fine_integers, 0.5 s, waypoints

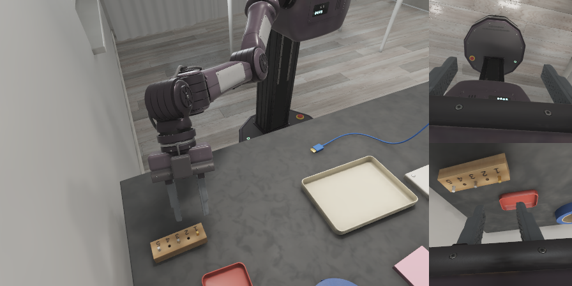R 589 -731 94, 55 -15 -82, 26 96 0, 40. L 306 -23 313, 0 0 -100, 0 -100 0, 110. Camera 857 -777 525, -66 27 -70, 44 89 -8
58926,-73082,9375,3372,25130,-1097,3985,30647,-2341,31294,31410,33,-32,11000

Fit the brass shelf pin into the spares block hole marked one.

58955,-73053,11227,3366,25145,-1071,3984,30638,-2344,31296,31400,32,-17,11000
